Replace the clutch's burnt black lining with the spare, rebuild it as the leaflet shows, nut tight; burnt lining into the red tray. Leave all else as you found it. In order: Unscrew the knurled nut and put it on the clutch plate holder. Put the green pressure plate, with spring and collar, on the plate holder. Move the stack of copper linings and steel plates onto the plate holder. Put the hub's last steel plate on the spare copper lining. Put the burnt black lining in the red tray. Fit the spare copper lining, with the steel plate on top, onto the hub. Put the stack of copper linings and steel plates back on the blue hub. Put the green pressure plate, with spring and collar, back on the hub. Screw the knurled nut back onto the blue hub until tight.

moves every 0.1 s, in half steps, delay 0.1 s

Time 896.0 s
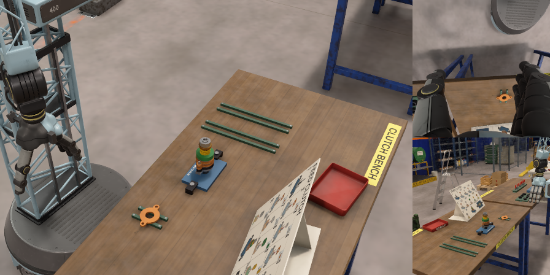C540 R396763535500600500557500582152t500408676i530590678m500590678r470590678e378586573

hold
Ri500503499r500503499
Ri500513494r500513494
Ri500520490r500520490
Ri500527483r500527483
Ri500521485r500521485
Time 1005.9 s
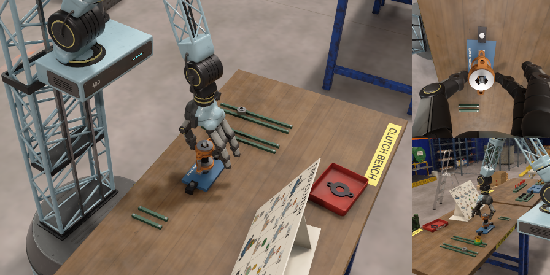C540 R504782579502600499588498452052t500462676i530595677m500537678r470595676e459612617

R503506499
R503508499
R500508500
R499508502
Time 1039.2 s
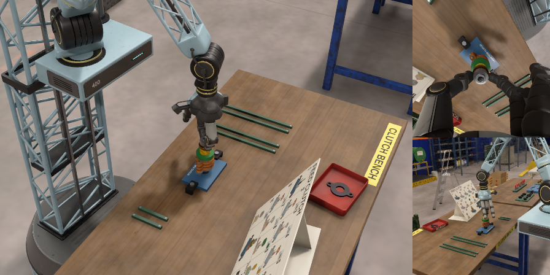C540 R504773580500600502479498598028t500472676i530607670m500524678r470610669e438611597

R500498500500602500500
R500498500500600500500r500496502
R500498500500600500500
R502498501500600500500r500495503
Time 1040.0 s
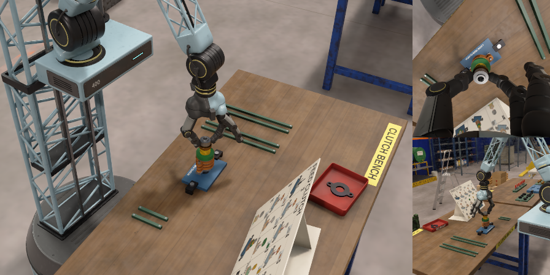C540 R504773580501600501597498525028t500472676i530599675m500524678r470598675e447609611

R500498500498598499500
R500498500498598499500i500496501
R500498500500600500500
R501498498500600500500
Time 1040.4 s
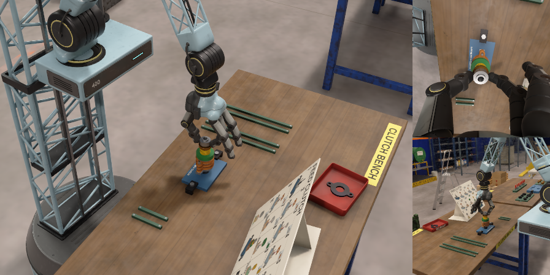C540 R504773580502600499588498452028t500472676i530595676m500524678r470595677e451608618

R501498498500598500500
R500498500500598500500
R500498500500600500500
R501498498497600501500
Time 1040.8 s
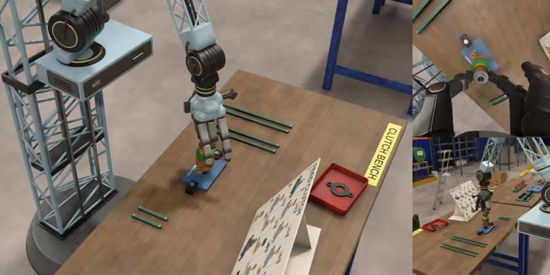C540 R504773580501600499531499405028t500472676i530594676m500523678r470595677e456609625

R501498498497598501500
R501498498500598500500
R499498497500600500500
R499498497500600500500
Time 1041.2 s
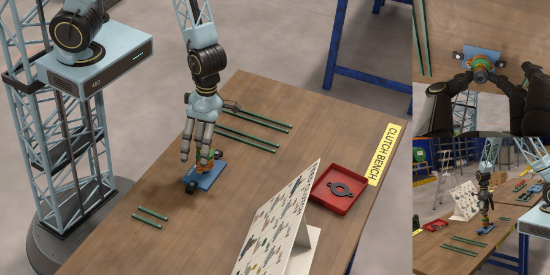C540 R504773580499600499458499409028t500472676i530594676m500523678r470595677e462610633

R500498500498600499500e532514544
R499496497498600499500
R498496499500602500500
R499498497500604500500
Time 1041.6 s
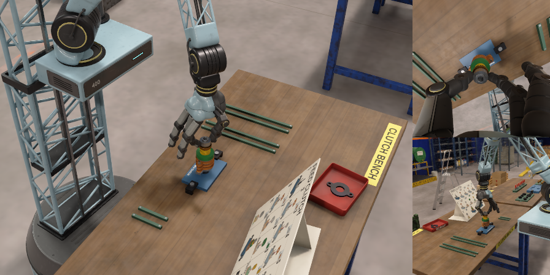C540 R504773580499600499411499455028t500472676i530594676m500523678r470595677e469613642

R499498497500604500500
R498496499500602500500
R498496499499600502500
R498496499499600502500
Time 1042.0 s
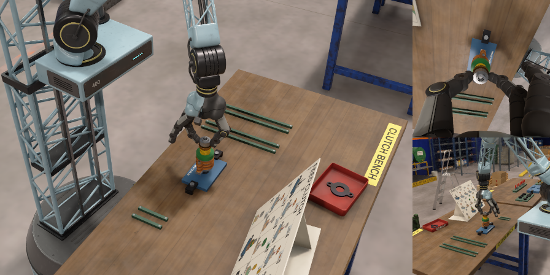C540 R504774580499600501408498540028t500472676i530594676m500523678r470595677e476618650

R498496499498600499500
R498498499498588499500e537534547
R498496499500574500500e541542552
R498496499500546500500e530532539
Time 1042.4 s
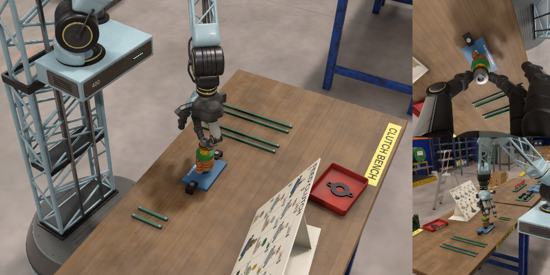C540 R504774580499600502455498589028t500472676i530594676m500524678r470595677e483624660

hold
R498496499500502500500
R498496499
Rt500510497m500486495
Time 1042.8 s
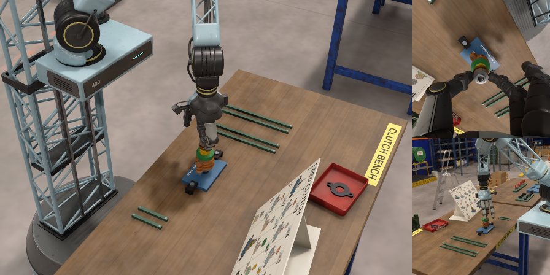C540 R504774580500600502468498595028t500472676i530594676m500524678r470595677e488628665

Rt500504499m500494498
R498496499500498500500t500499500m500501500
hold
R497498501500498500500t500499500
R499500502500482500500t500499500m500500499
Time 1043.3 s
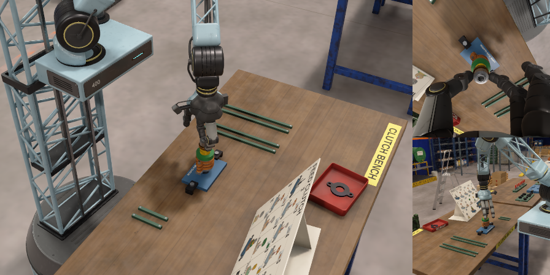C540 R504773580500600502467498595032t500471676i530594676m500526678r470595677e487628664

R500500500500460500500t500498500i500502499m500502500r500502499
R498500499500434500500t500494500i500509496m500507500r500509496
R497500498499412502500t500493500i500516492r500517491
R498500499500402500500t500496500i500517490r500520487
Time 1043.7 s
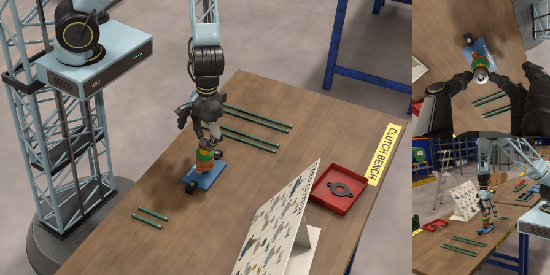C540 R504773580499600502442498581036t500468676i530597675m500528678r470598675e484625661

R501498498500402500500t500499500i500516489r500517487
R499498497500402500500t500501500i500513490r500512491
R500500500500400500500i500509493r500509493
R500500500500400500500i500506496
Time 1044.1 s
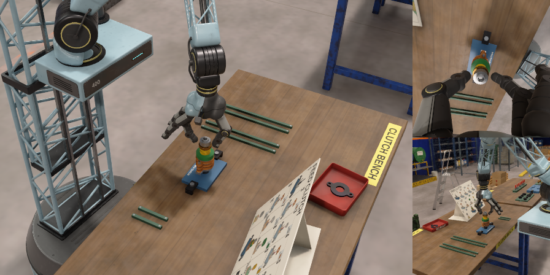C540 R504773580498600500402498520044t500465676i530617662m500532678r470620661e477618652

R500500500500402500500
R500500500502402501500i500502498r500502498
R501498498499402502500r500503497
R501498498500402500500i500501498
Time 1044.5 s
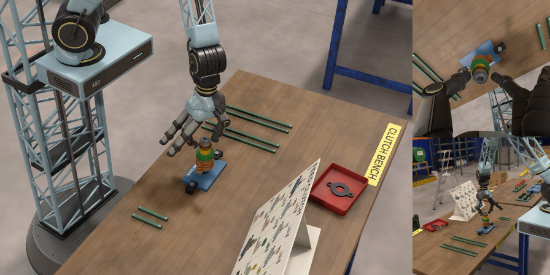C540 R504773580499600499415498447044t500465676i530624658m500532678r470622659e470614643

R500500500500402500500i500505496
R498500499502402501500i500505496r500504496e475490467
R500500500502402501500
R502500501500402500500
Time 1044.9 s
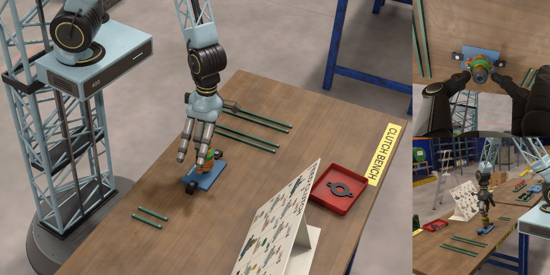C540 R504773579499600498474498404044t500465676i530623659m500532678r470622659e464611635

R500500500500402500500
R500500500502400501500
R500500500502400501500
R500500500500402500500
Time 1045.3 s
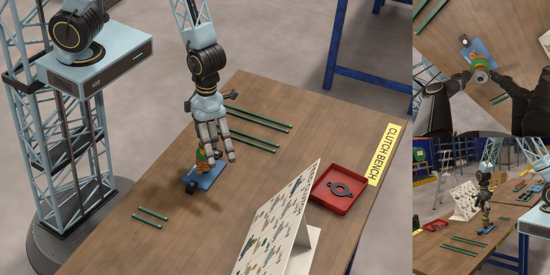C540 R504773580500600498547498412044t500465676i530625657m500532678r470622659e458609628

R499500502500402500500
R501500503502402501500
R500500500502402501500
R500500500502402501500
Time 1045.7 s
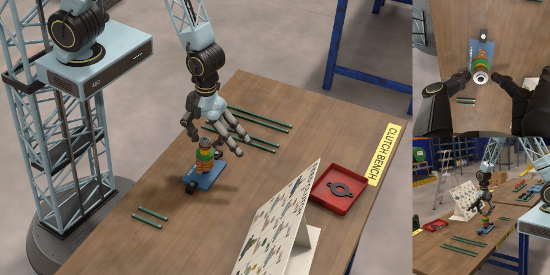C540 R504773580501600499595498468044t500465676i530625657m500532678r470622659e453608620

R500498500501402498500
R500500500501402498500
R499500502500402500500e482502471
R499500502502402501500
